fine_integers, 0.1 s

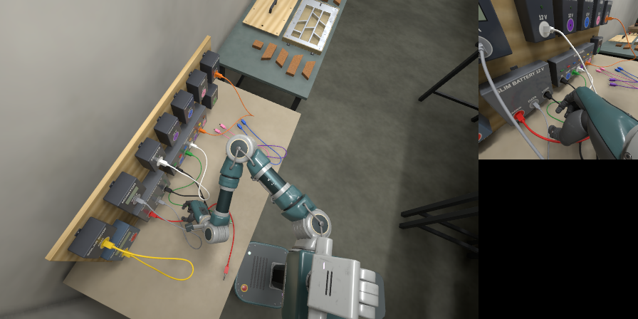R 519 -174 161, 63 14 -76, 22 -97 1, 16, tips 15 25 124, 15 68 125, 7 44 74, -10 40 66, -21 39 60. Base. Camera 341 -4 1211, -1 -40 -91, -98 -17 9
51862,-17445,16093,-28662,-3279,-10480,1565,1502,2526,12436,1502,6816,12500,668,4366,7431,-1020,3987,6601,-2120,3943,5994,0,0,0

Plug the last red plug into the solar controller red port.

50025,-17987,19173,-27338,-7113,-9580,1555,1488,2486,12434,1482,6777,12534,663,4377,7453,-1031,3997,6568,-2137,3961,6018,8,15,3
